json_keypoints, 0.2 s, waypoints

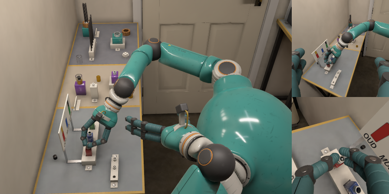R 534 102 90, 42 59 -69, 91 -25 33, 3, tips 0 -10 145, 12 6 146, -12 13 147. L 271 204 374, 64 -69 -33, -76 -62 -17, 126, tips 0 75 145, 12 -74 147, -12 -74 147. Base. Camera 164 754 937, 18 -73 -66, -97 -24 0
{"right": {"points": [483.8, 31.4, 173.3, 523.4, 104.8, 86.3, 543.9, 99.1, 93.7], "thumb": [0.0, -10.1, 144.6], "index": [11.5, 5.8, 145.7], "middle": [-11.5, 13.3, 146.9]}, "left": {"points": [193.8, 287.5, 413.2, 214.8, 158.8, 361.0, 326.4, 249.6, 386.2], "thumb": [0.0, 75.2, 145.4], "index": [11.5, -74.1, 146.5], "middle": [-11.5, -74.1, 146.5]}, "base": [0.0, 0.0, 0.000]}

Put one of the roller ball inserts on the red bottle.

{"right": {"points": [484.0, 31.4, 169.5, 523.8, 104.6, 82.5, 543.4, 99.1, 89.5], "thumb": [0.0, -10.4, 144.8], "index": [11.5, 5.7, 145.6]}, "left": {"points": [193.9, 287.2, 413.2, 214.9, 158.4, 361.1, 326.5, 249.4, 386.0]}, "base": [-0.2, -0.2, 0.000]}
